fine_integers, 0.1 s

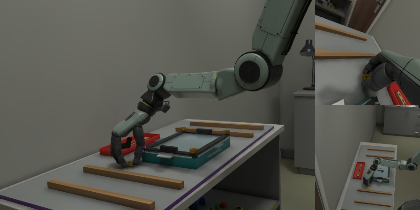R 623 -167 32, 0 0 -100, 91 43 0, 17, tips 20 38 149, 31 74 151, 8 74 151, -13 48 80. Base. Camera 274 880 370, 23 -96 -15, -97 -22 -6
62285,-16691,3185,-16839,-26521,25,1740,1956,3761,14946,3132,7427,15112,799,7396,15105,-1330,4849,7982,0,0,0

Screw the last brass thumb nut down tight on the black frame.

62202,-16684,2980,-16815,-26511,43,151,2105,5114,14491,2975,6737,14802,798,6756,14695,-1330,4849,7632,5,-2,3
